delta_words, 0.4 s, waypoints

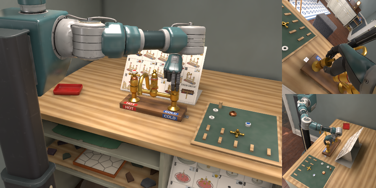R 164 505 1095, -1 100 -1, -22 -1 -98, 31, tips 15 24 124, 24 69 126, 7 69 126, -10 43 56, -22 42 51. Base. Camera 1512, 1 45 89, 100 -2 0

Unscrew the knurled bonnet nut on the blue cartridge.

R away 1 tipaway 0 open 5t500497500i500503500m500503500r500500500l501499500 B500500500
